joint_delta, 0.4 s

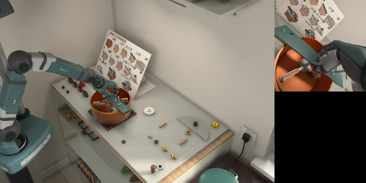R joints -64 20 112 11 -3, 294 504 142, 4 0 -100, 40 92 1, 42, tips 16 17 125, 24 74 125, 7 74 126. Torso joints 624. Base. Camera 1088 -568 1270, -39 67 -64, 88 47 -4

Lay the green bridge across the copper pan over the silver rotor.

R500512505483500485t503532491i498483496m499484495 B500500500
